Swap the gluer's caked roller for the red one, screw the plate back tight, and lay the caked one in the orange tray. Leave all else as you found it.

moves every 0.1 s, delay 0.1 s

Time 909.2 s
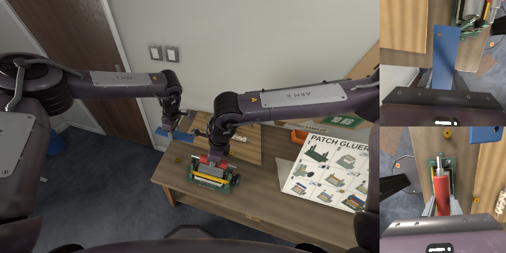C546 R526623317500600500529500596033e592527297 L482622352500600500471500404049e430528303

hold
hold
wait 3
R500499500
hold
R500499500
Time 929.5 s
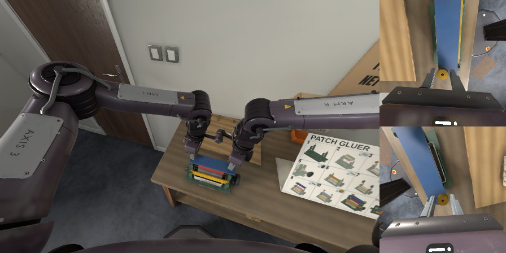C546 R548628316500600500543500590036e607525286 L507628329500600500470500405037e441532307

R499499499500442500500e499502501 L499498499500442500500e501502501
R499499498500442500464 L499498499500442499464e500504501
R500499499500442500500 L499499499500442499500e501499500
R499499499500446499500e497497502 L499500499500446500500e502500500
R499499499500467500500 L499499499500467500500
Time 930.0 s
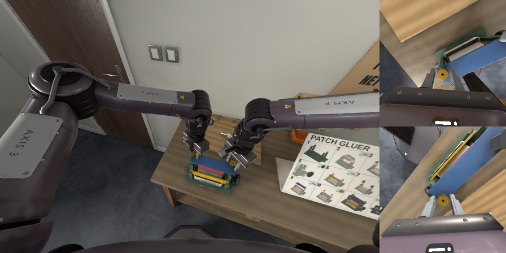C546 R548627316500600500439500579036e606524285 L507627329500600500572500430037e441532307

R499499499500493500500 L499499499500493500500
R500499499501523500500 L499499498500523500500
R500499499501547500500 L499499498500547500500e505487497
R500499499500557500500 L499499498500556500500
R500499499500558500500e501506502 L499499498500558500500
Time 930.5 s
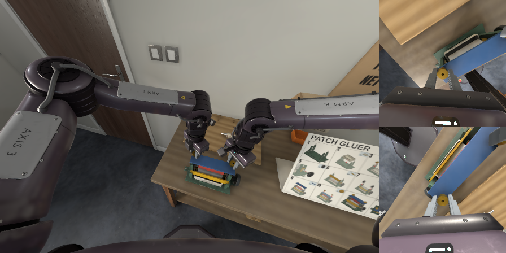C546 R548627316500600500463500593026e607526285 L507627329500600500549500413027e442530306

R500500498500558500500 L499499499500558500500
R500500498500559500500 L499499499500558500500
R500500498500559500500e500507502 L499499499501558501500
R500500498500558500500 L499499499501558500500
R500500498500558500500 L499499499500558500500
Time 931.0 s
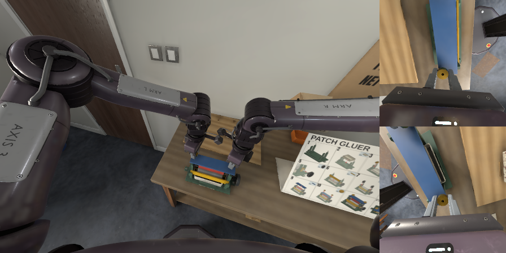C546 R548627316500600500567500574026e609530286 L507627329500600500444500417027e446522303

R500500497500559500500 L499499499501558500500
R500500497500559500500e501505501 L499499499501558500500e514484491
R499500497500558500500 L499499499501558501500
R499500497500558500500e498500502 L499499499501558500500
R499500497500558500500e497496501 L499499499500558500500e510492494
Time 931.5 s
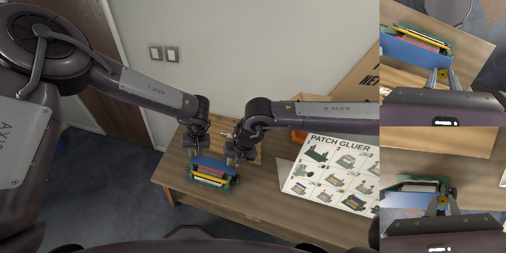C546 R548627316500600501596500473026e610533286 L507627329500600500401500514027e451514299

R499500497500558500500 L500499499500558500500e506498498
R498500497500559500500 L500499499500559500500e503502501
R498500497500558501500 L500499499501558500500e501503502
R498500498500558501500e498497501 L500499499501558500500e500503502
R498500498500558500500 L500499499500558500500e503501500
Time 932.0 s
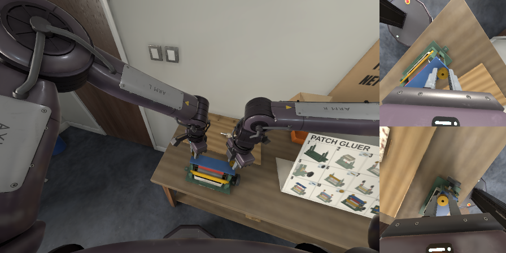C546 R548627316500600500518500402026e610534286 L507627329500600500469500595027e453511297

R498500498500558500500 L500499499500558500500e503501500
R498500498500558501500e501504501 L500499499501558500500e501502501
R498500498500558500500e498496501 L500499499500558500500e500503502
R498500499501558500500 L500499498500558500500
R498500499501554500510e501504501 L500499498500554500510
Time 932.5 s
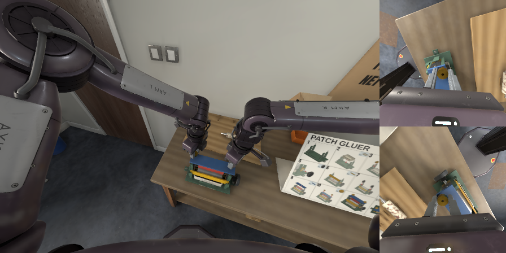C546 R548627316501600500420500440026e609533286 L507627329500600500571500570027e454511297

R499500499501534500500 L500499498500534500500
hold
R499500499500502500500
L498500500500500500500
hold
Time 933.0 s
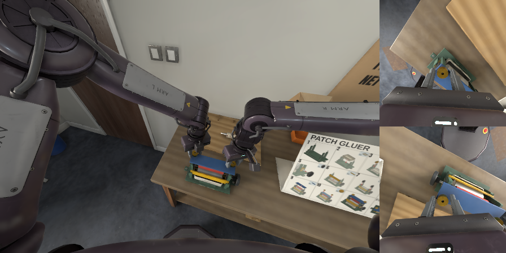C546 R548628316500600500402500478036e610534286 L507627329500600500593500536037e457508295

hold
L499499498
hold
L499499499
hold
R499499499500496500500 L499499499500496500500
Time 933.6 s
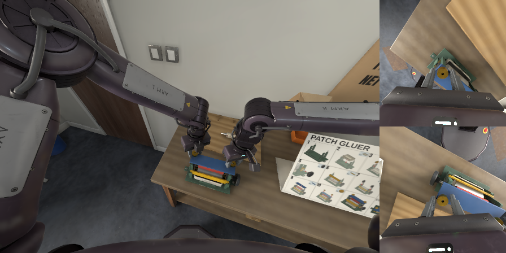C546 R548628316500600500403500478036e610534286 L507627329500600500593500536037e457508295

R499499499500475500500 L499499499500475500500
R499499499500453500500e497493501 L499500499500453500500
R499499499500444500500 L499500499500444500500
R499499499500442500500 L499500499501442499500
R499499499500442500500e496493501 L499499499501442500500
